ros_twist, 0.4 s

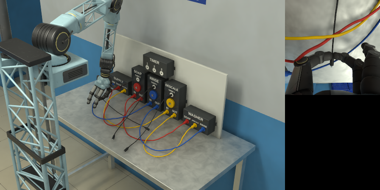R 583 309 48, -8 13 -99, -99 -9 7, 0, tips 0 -12 158, 30 97 176, 0 9 161, -30 94 176. Camera -898 -1564 1382, 62 62 -48, 71 -71 0

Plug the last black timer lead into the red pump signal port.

twist: {linear: {x: -0.021, y: 0.080, z: 0.093}, angular: {x: -0.01, y: 0.00, z: -0.50}}
gripper: {position: 0.000}
thumb: {thumb_x: 0.000, thumb_y: 0.000, thumb_z: 0.000}
index: {index_x: 0.000, index_y: -0.003, index_z: 0.002}
middle: {middle_x: 0.000, middle_y: 0.000, middle_z: 0.000}
ring: {ring_x: 0.000, ring_y: 0.000, ring_z: 0.000}
